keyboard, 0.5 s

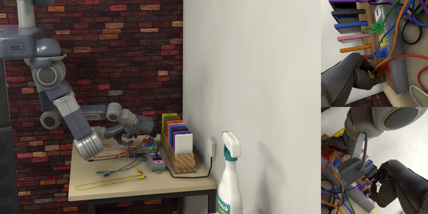R -116 639 1793, 79 60 -11, 61 -76 23, 4, tips 17 33 106, 18 61 108, 6 43 74, -10 40 66, -22 39 60. L -41 673 1980, 42 60 68, -85 0 53, 0, tips 15 -38 125, 17 -55 127, 6 -44 69, -10 -40 61, -21 -39 55. Base. Camera 739, 0 26 97, 100 1 0

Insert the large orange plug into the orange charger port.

R> x1 L> a12 r33 w9 k17 q8 j5 index 0 2 -1 middle 0 0 -4 ring 0 -1 -2 little -1 -1 -4
